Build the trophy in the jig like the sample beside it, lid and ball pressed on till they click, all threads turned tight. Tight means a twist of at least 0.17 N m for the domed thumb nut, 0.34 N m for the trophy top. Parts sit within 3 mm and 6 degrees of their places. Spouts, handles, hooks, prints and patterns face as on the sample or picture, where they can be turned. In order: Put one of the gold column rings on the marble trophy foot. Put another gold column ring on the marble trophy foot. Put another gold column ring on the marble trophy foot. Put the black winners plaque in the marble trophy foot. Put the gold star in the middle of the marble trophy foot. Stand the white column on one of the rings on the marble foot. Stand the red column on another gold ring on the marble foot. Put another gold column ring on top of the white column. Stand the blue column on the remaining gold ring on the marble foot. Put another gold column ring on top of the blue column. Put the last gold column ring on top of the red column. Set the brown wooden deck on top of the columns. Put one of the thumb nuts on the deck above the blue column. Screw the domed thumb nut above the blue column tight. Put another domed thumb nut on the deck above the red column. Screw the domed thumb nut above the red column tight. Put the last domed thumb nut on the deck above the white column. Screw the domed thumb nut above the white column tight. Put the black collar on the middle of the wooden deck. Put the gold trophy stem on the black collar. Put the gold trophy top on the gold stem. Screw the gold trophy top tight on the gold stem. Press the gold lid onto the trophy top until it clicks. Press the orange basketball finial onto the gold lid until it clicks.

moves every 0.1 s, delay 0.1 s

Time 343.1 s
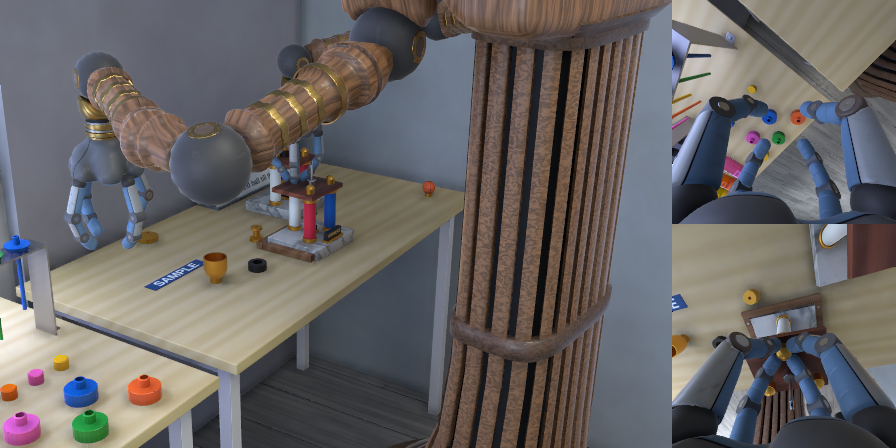C522 R481681768500600500599500490018t500481678i519500677m500519677r481500677e572592816 L407657612500600500563500578069t500545679i544500679m500456679r456500679e466596526

R501499500500513500500
hold
hold
Rt499506497i489501495m500487493r512500494
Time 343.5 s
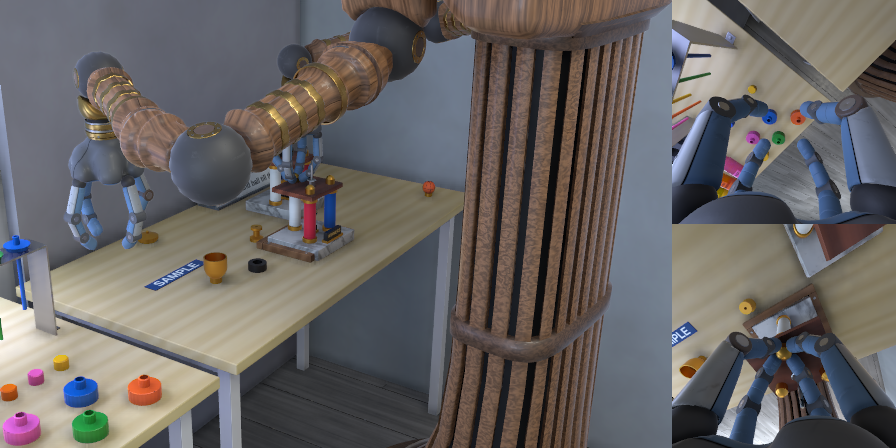C522 R481681767500600500596500474018t500481678i519500678m501519677r481500677e572593816 L407657612500600500563500578069t500545679i544500679m500456679r456500679e466596526

Rt500502499i496500498m500495498r504500498
R501498500t500499500i501500500m500501500r499500500
R501497500500499500500t500499500m500501500r499500500
R500494500500494501500t500499499i501500499m500501499r499500499
R500490500500487501500
R501488500501483500500t500499500
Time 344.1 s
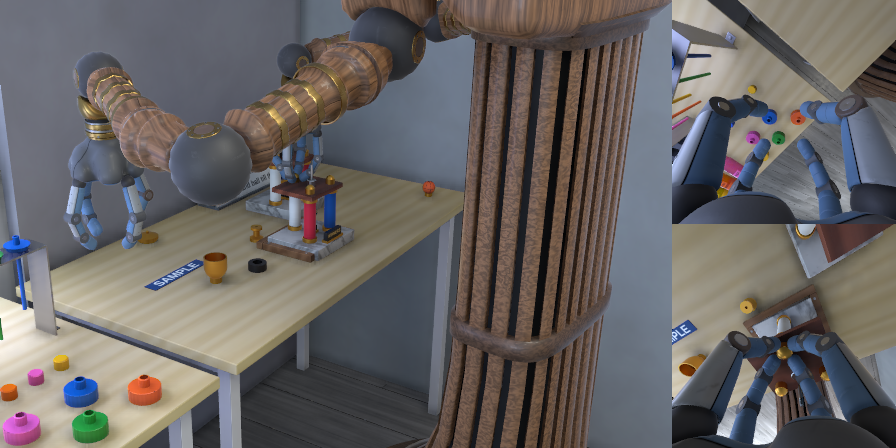C522 R481680767500600500597500478022t500480678i521500678m501522678r479500677e572592816 L407657612500600500563500578069t500545679i544500679m500456679r456500679e466596526

R502489500500483500500t500498501i502500501r499500501
R501493500500490500500t500498501m500502501r498500501
R501497501500497500500t500498501i503500501r498500501
Rm500502502r498500502
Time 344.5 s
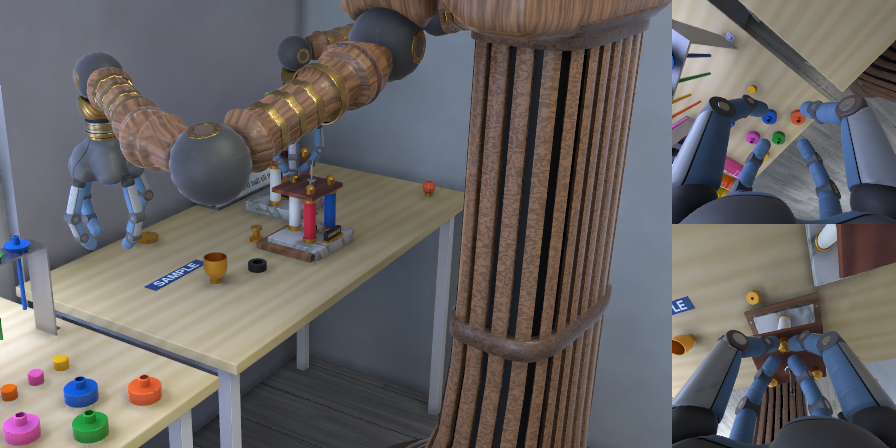C522 R480676767500600501600500499024t500478678i522500678m501522677r478500677e571588816 L407657612500600500563500578069t500545679i544500679m500456679r456500679e466596526

Rm499502501r498500501
Rt500502501i498500501m499499501r501500501
Rt500508500i492500500m500493500r507500500
R501499500499500499500t500506500i494500500m500494500r506500500
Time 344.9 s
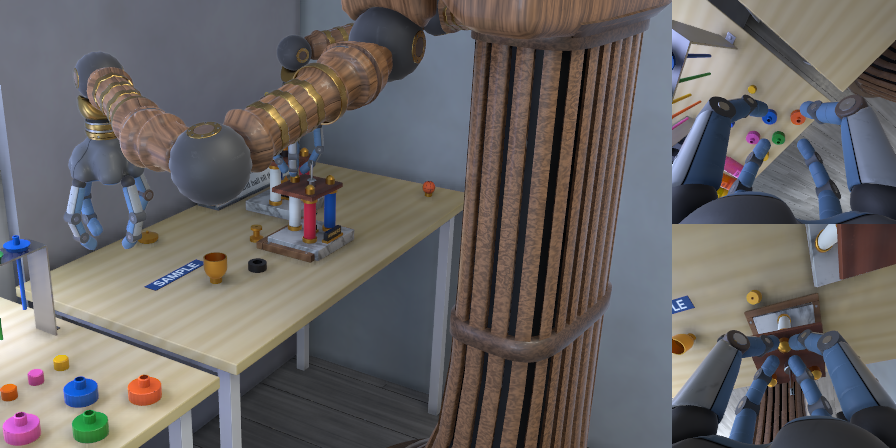C522 R480676768500600500600500499022t500480679i521500679m500522679r478500679e571588816 L407657612500600500563500578069t500545679i544500679m500456679r456500679e466596526

R501500500499500498500t500504498i494500497m500493497r507500497
R501500501499500498500t500502500i498500500m500498500r502500500
R501500501498500497500t500504501i496500501m500496501r504500501
R500500501497500496500t500503501i498500501m500497501r503500501
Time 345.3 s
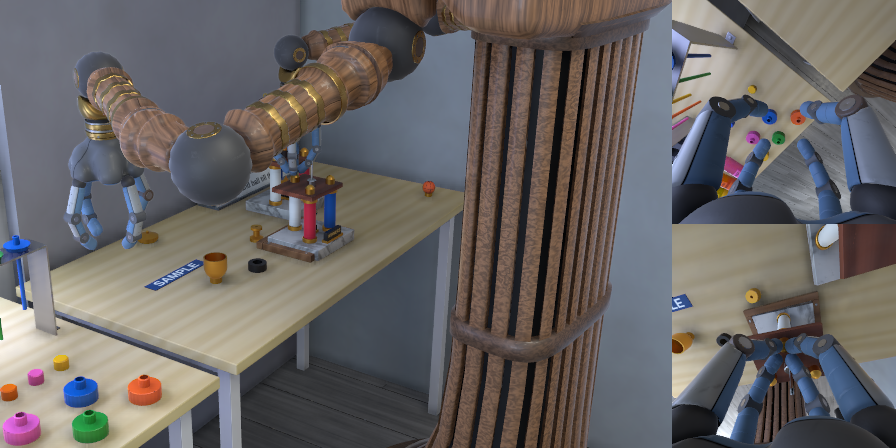C522 R480676768504600498600496500012t500485679i516500679m500516679r483500679e570589816 L407657612500600500563500578069t500545679i544500679m500456679r456500679e466596526

R499500501497500496500t500502499i497500499m500497499r503500499
R499500501497500496500t500501500i498500500m500498500r502500500
R500500501497500496500m500499500
R500500501498500497500r501500500
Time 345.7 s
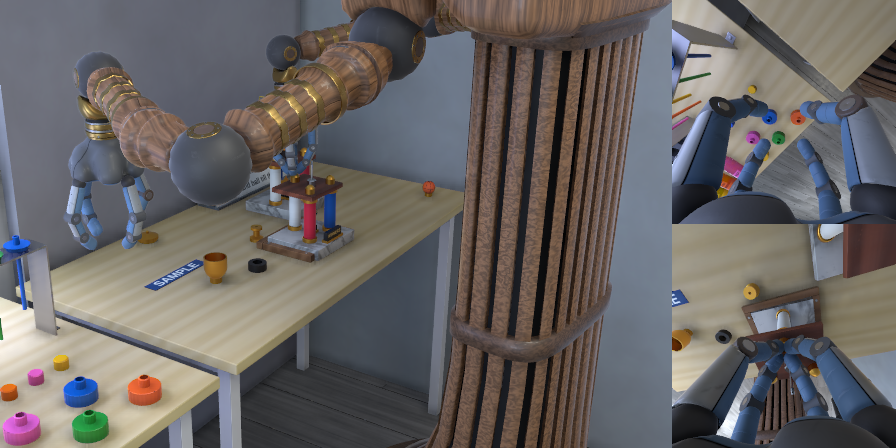C522 R480676768510599493599490500007t500487679i514500679m500513679r486500679e567589815 L407657612500600500563500578069t500545679i544500679m500456679r456500679e466596526

R500500501499500498500
R501500501499500498500
R502504500e495501498
R501508500500502500500e496502498
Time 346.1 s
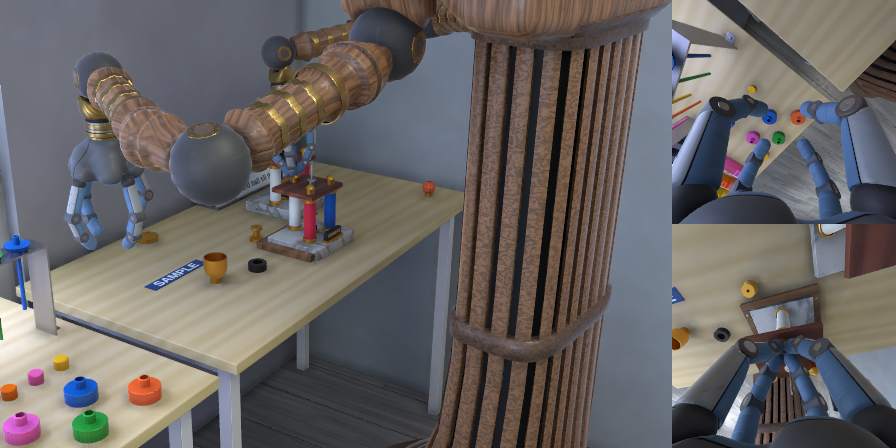C522 R480677768513599492599487500007t500487679i514500679m500513679r487500679e566590814 L407657612500600500563500578069t500545679i544500679m500456679r456500679e466596526

R501506500502515499500e497504498
R501505500504529498500e497506498
R501505500505539497500r501500500e499506499
R501504500506545497500m499498499e500506499
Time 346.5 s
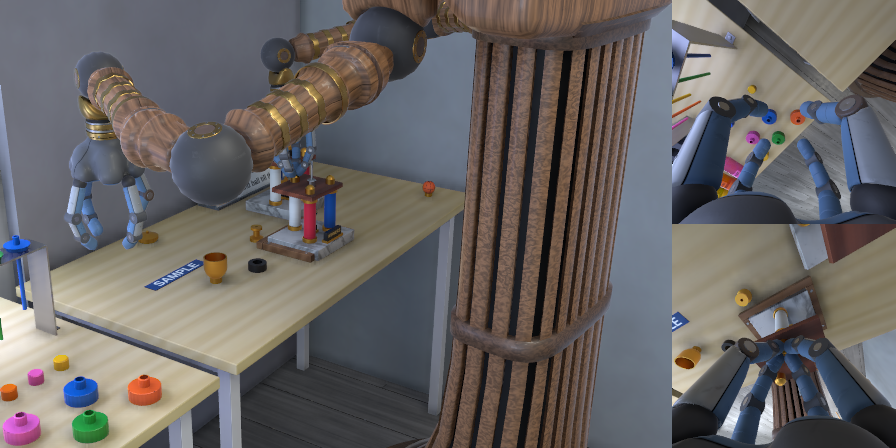C522 R480678768513599492592484463007t500487679i514500680m502514679r487501679e565590814 L407657612500600500563500578069t500545679i544500679m500456679r456500679e466596526

R501504500507547497500e500505499
R501504500507548497500i498501499m497497500e498506498
R501504500506548496500m496497499e498507498
R501505500506548496500i497501498m495497499r499498501e499508498
